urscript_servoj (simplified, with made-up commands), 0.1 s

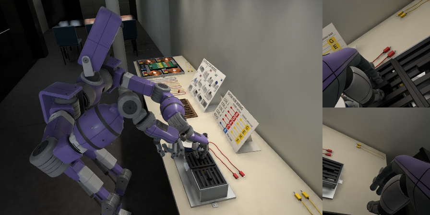R joints 111 68 -54 102 78 -85 22, 538 -325 368, -1 0 -100, 99 15 -1, 20, tips 15 29 124, 24 65 125, 7 64 125, -10 40 66. L joints 99 6 -82 73 34 -88 93, 614 -36 118, 1 -7 -100, -90 -44 3, 5, tips 16 -37 124, 24 -57 125, 6 -57 125, -10 -43 55. Torso joints 404. Base. Camera 701 -896 883, -26 83 -49, 96 26 -6
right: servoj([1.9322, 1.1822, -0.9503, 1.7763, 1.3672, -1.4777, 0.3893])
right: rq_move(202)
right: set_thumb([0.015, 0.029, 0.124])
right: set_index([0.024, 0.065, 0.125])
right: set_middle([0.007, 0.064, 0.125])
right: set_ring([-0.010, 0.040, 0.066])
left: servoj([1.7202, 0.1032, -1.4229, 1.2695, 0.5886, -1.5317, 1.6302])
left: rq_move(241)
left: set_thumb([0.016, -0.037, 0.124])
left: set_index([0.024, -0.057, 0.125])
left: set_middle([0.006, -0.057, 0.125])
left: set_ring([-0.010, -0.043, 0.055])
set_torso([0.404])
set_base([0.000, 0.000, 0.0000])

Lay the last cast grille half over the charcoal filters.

right: servoj([1.9322, 1.1827, -0.9503, 1.7774, 1.3672, -1.4778, 0.3899])
right: rq_move(201)
right: set_middle([0.007, 0.065, 0.125])
right: set_ring([-0.010, 0.041, 0.066])
left: servoj([1.7175, 0.1118, -1.4191, 1.2715, 0.5907, -1.5255, 1.6255])
left: rq_move(255)
left: set_thumb([0.017, -0.052, 0.119])
left: set_index([0.023, -0.049, 0.122])
left: set_middle([0.006, -0.049, 0.121])
set_base([0.000, 0.000, 0.0001])
